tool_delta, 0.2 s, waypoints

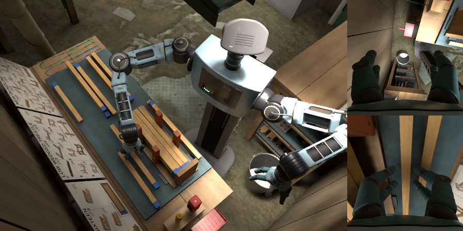R -132 1335 548, 0 100 0, -79 0 -62, 34, tips 19 -25 131, 19 25 131, -19 25 131, -19 -25 131. L 410 1042 301, 0 100 0, -75 0 66, 112, tips 19 66 131, 19 -66 131, -19 -66 131, -19 66 131. Base. Camera 1414, 4 87 50, 100 -5 0

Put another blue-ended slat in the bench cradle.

R500500515500500500499t500500500i500500500m500501500 L500500500499499500500i500500500m500500500r500500500 B500500500
